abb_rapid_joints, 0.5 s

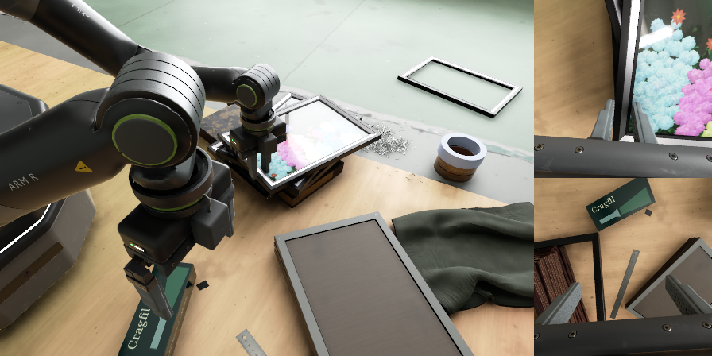R joints 63 -22 55 -4 -115 30, 594 76 292, 0 0 -100, 0 100 0, 110. L joints 16 32 88 32 -103 -25, 481 415 108, 0 0 -100, 46 89 0, 22. Torso joints 43. Camera 771 -75 647, -34 62 -70, 88 48 0
T_ROB_R: MoveAbsJ [63.0,-21.5,55.1,-3.7,-114.8,29.9], vmax, fine, tool0;
T_ROB_R: g_MoveTo 110.0;
T_ROB_L: MoveAbsJ [15.7,32.1,87.6,32.1,-102.9,-24.5], vmax, fine, tool0;
T_ROB_L: g_MoveTo 21.9;
Set_torso [43.3];

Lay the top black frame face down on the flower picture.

T_ROB_R: MoveAbsJ [63.0,-21.5,55.0,-3.7,-114.7,29.9], vmax, fine, tool0;
T_ROB_L: MoveAbsJ [15.1,26.5,92.4,27.1,-106.7,-22.1], vmax, fine, tool0;
T_ROB_L: g_MoveTo 39.9;
